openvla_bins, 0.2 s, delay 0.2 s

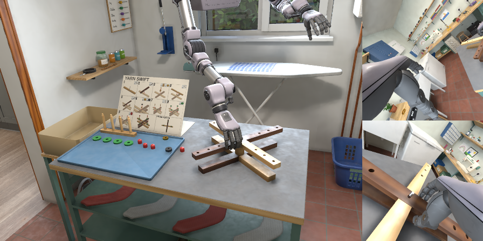R 215 93 1230, 9 91 41, 45 34 -83, 50, tips 15 14 124, 23 79 125, 5 79 126, -14 78 122, -34 78 110. L 672 -428 1462, 28 96 3, 6 -5 100, 96, tips 15 12 123, 26 -105 124, 5 -106 125, -16 -106 122, -40 -102 103. Base. Camera 691, -7 -91 -41

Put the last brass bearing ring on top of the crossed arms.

127 121 125 128 128 128 130 128 128 128 128 128 128 128 128 128 128 128 128 128 128 128 128 128 128 128 128 128 255 128 128 128 128 128 128 128 128 128 128 128 128 128 128 128 128 128 128
